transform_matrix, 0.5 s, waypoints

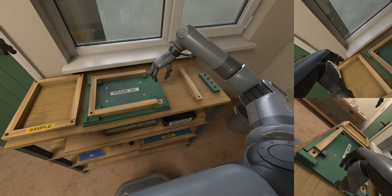R 575 -206 82, 0 1 -100, 0 100 1, 39, tips 17 19 124, 26 74 125, 6 75 125, -15 74 121. L 511 327 305, 0 0 -100, -100 0 0, 96, tips 17 13 122, 29 -106 123, 6 -107 125, -18 -107 121. Base. Head -14 50. Camera 125 -18 488, 62 -15 -77, -24 -97 0
right matrix: -1.000 -0.005 -0.002 0.575 -0.005 1.000 0.008 -0.206 0.002 0.008 -1.000 0.082; gripper: 0.039; thumb: 0.017 0.019 0.124; index: 0.026 0.074 0.125; middle: 0.006 0.075 0.125; ring: -0.015 0.074 0.121
left matrix: 0.001 -1.000 -0.001 0.511 -1.000 -0.001 -0.002 0.327 0.002 0.001 -1.000 0.305; gripper: 0.096; thumb: 0.017 0.013 0.122; index: 0.029 -0.106 0.123; middle: 0.006 -0.107 0.125; ring: -0.018 -0.107 0.121
base: 0.000 0.000 0.000
head: -0.243 0.874

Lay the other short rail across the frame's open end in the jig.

right matrix: -1.000 0.019 0.000 0.567 0.019 1.000 0.002 -0.385 0.000 0.002 -1.000 0.067
left matrix: 0.000 -1.000 0.000 0.511 -1.000 0.000 -0.001 0.327 0.001 0.000 -1.000 0.305
